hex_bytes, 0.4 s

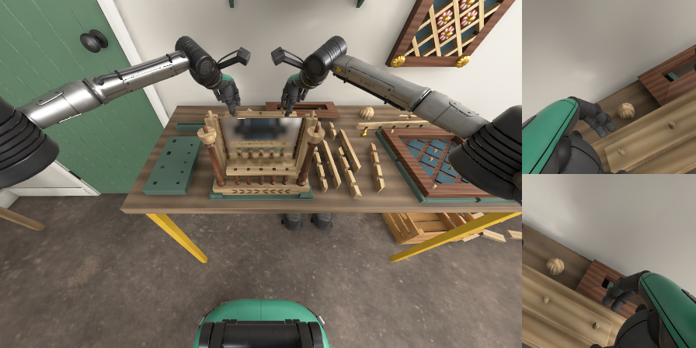R 86 318 540, -21 98 4, -1 -4 100, 50, tips 15 14 125, 24 79 126, 6 79 126, -10 40 66, -21 39 59. L -87 319 540, 21 98 3, 0 3 -100, 50, tips 15 -14 125, 23 -79 125, 7 -79 125, -10 -40 66, -22 -39 59. Base. Head 0 38. Camera 422, 0 78 63, 100 0 0

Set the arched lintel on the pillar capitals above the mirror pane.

7CF7FD8EB800800800A177FF84E8008007B88008007B38008008008008008008007CD80E8E37FE80D7FFA0A7FF7B280080084880080084D800800800800800800800800800800800800
